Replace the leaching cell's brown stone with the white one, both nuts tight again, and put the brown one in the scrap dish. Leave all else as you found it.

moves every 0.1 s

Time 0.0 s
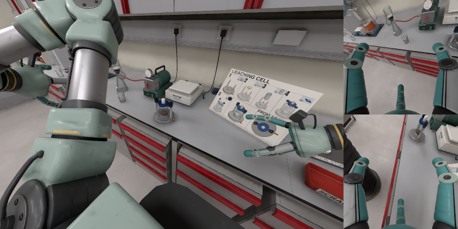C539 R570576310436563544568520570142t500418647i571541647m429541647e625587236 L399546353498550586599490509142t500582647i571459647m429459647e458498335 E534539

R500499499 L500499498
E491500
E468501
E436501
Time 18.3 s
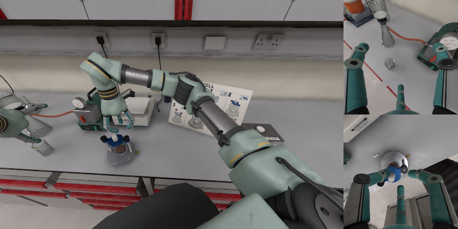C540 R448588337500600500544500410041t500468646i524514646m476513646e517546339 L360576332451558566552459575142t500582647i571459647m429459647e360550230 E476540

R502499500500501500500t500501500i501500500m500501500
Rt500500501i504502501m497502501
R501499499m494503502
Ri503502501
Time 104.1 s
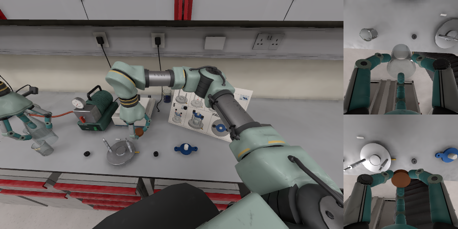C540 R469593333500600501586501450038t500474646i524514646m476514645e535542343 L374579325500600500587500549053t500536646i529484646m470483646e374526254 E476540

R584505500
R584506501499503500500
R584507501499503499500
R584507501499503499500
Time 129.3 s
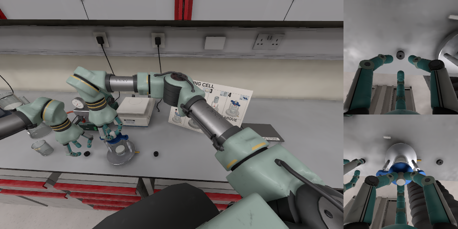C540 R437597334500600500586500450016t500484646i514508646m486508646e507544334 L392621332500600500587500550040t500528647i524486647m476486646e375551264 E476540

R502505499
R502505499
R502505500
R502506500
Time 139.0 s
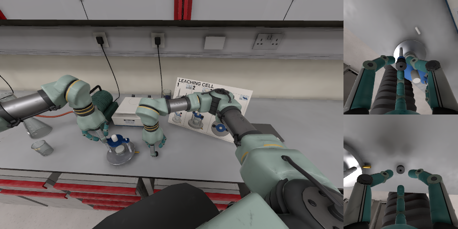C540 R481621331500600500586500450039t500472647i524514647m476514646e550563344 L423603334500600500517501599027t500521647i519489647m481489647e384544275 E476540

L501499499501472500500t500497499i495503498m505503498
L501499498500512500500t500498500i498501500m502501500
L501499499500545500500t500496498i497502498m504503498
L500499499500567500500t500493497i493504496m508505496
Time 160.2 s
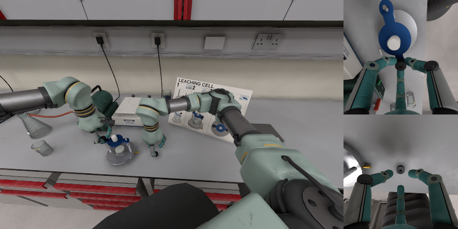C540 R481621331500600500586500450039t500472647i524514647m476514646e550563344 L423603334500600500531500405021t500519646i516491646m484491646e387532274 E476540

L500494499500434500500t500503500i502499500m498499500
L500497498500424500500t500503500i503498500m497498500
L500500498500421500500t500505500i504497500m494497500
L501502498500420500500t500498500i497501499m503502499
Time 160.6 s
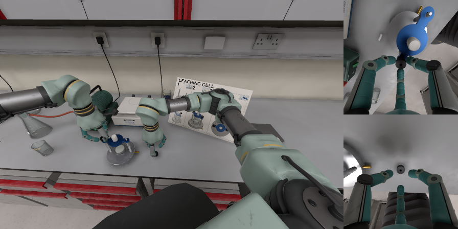C540 R481620331500600500586500450039t500472647i524514647m476514646e550563344 L423602334500600500588500453029t500523646i520489646m481488646e386534274 E476540

L501502499500420500500t500492498i490506496m510507496
L501501499500433500500t500496500i496502500m504503500
L500501499500457500500i499500500m500501500
L501500499500479500500t500496498i493503497m506504497
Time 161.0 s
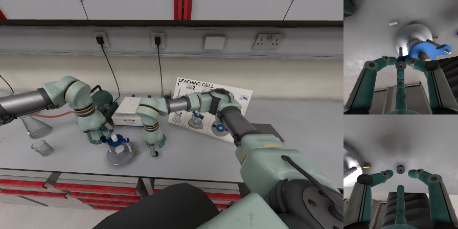C540 R481620331500600500586500450039t500472647i524514647m476514646e550563344 L423603334500600500596500527023t500520646i517491646m484490646e385537274 E476540

Lt500490495i487507493m512508493
Lt500489495i486507492m514508492
hold
L500499499500504501500t500488494i484508491m516510490
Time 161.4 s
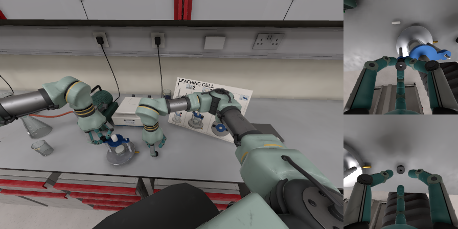C540 R481620331500600500586500450039t500472647i524514647m476514646e550563344 L423603334500600500594500534020t500519645i516491645m485491645e385538274 E476540

L500498499501525500500t500482490i477513485m523514484
L500498499500549500500t500481490i476513484m524514484
L501498499500568500500t500481490i476514484m525514483
L501498498500576500500i477514484m525513483
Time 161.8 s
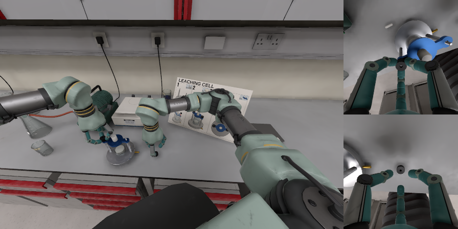C540 R481620331500600500586500450039t500472647i524514647m476514646e550563344 L423604334500600500600500493019t500518645i514491644m485492645e386536274 E476540

L501498498500579500500
L501498498500580500500
L501498498500581500500
L500498498500573500500t500486493i483511489m520510488
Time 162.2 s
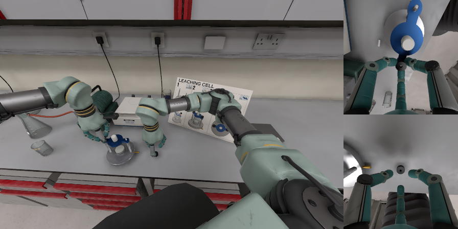C540 R481620331500600500586500450039t500472647i524514647m476514646e550563344 L423604334500600500558500418019t500518645i514491645m485492645e387533274 E476540

L500497498500534500500t500495498i494504497m507504497e501502502
L500496498500488500500t500501500i501500500m499500500
L500496498500453500500t500502500i501499500m498499500
L500496498500436500500t500503500i502499500m497499500
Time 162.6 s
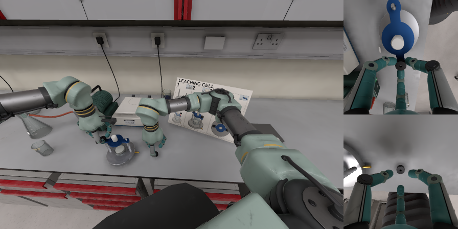C540 R481621331500600500586500450039t500472647i524514647m476514646e550563344 L423603334500600500547500412023t500520645i517490645m483491646e386533274 E476540

L500496498500431500500t500503500
L500497499500430500500
L500497499500430500500t500501500
L500498499501430500500i500499499
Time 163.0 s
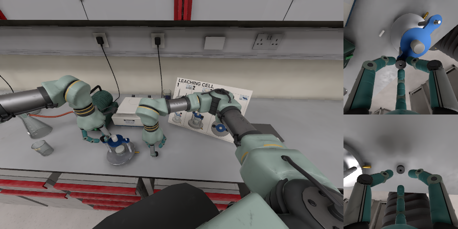C540 R481621331500600500586500450039t500472647i524514647m476514646e550563344 L423603334500600500595500470027t500523645i518489645m481490645e386535274 E476540

L501499499501430500500t500501500i502499500m498499500
L501500499500430501500t500502501i503498501m498498501
L501500498500430500500t500503501i504499502m497497501
L501500499500429500500i503499501
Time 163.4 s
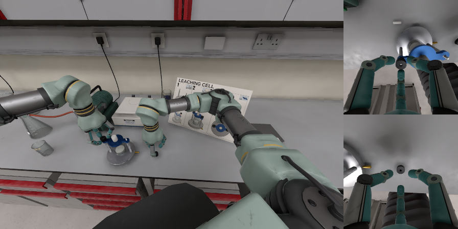C540 R481621331500600500586500450039t500472647i524514647m476514646e550563344 L423603334500600500589500546032t500524646i520488646m479489646e385538274 E476540

L501501498500429500500
L500502499500430500500t500496500i497502500m503502500
L500501499500430500500m504502500
L500500499500433500500t500496500i496502500e500516503
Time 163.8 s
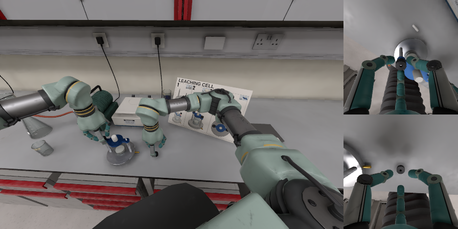C540 R481621331500600500586500450039t500472647i524514647m476514646e550563344 L423603334500600500531500595029t500522646i520489646m480489646e384541274 E476540

L501500499500451500500t500496500i496502500m504502500
L501499498500476501500t500496499i494503498m506503498
L501499498500513501500t500498500i498501500m502501500
L501499499500543500500t500495498i494504497m507504497
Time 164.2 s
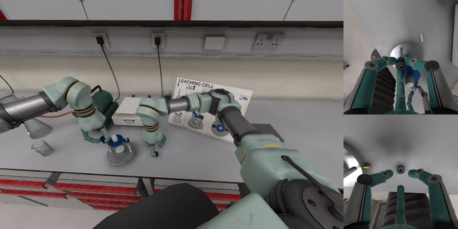C540 R481621331500600500586500450039t500472647i524514647m476514646e550563344 L423604334500600500494500600023t500520646i516490646m483490646e384544275 E476540

L500499499500563500500t500486494i484509491m517510491
L500499499500572500500t500484492i481512488m520511488
L500499499500574500500t500483491i480513487m522512487
L501499499500575500500t500481489i478515485m524512484
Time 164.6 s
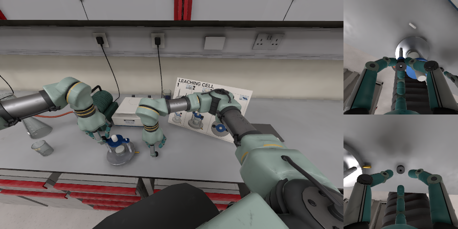C540 R481621331500600500586500450039t500472647i524514647m476514646e550563344 L423604334500600500563500578019t500518646i514491645m484492646e385540274 E476540

L501498498500575500500t500479488i476516483m527514482
L500498498500573500500
L500499498500562500500
L500499498500550500500m526513482
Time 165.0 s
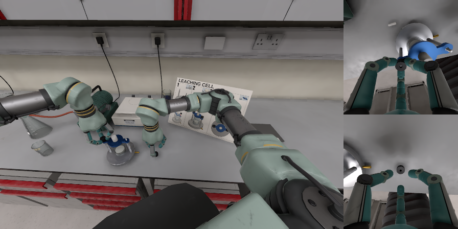C540 R481621331500600500586500450039t500472647i524514647m476514646e550563344 L423604334500600500600500509019t500517645i514491645m485492645e386536274 E476540

L500499498500540500500
L500499498500535500500t500482490i479516485m524511485
L500499498500533500500t500480489i477517483m526513483
L500499498500533500500i477518483
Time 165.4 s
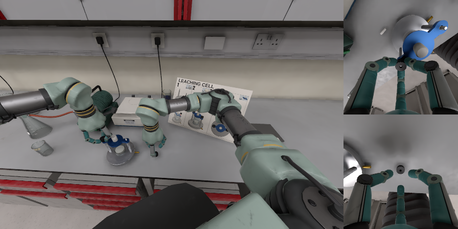C540 R481621331500600500586500450039t500472647i524514647m476514646e550563344 L423604334500600500594500467019t500517645i514491645m485492645e386535274 E476540

L500499498500533500500
L500499498500533500500
L500499498500533500500
L500499498500533500500m527512483
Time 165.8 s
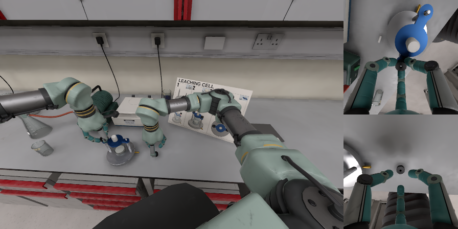C540 R481621331500600500586500450039t500472647i524514647m476514646e550563344 L423604334500600500576500435018t500517645i514490645m484493645e386534274 E476540

L500499498499533500500
L500499498500532500500
L500499498500526500500i478519483m527511482
L500499498500520500500
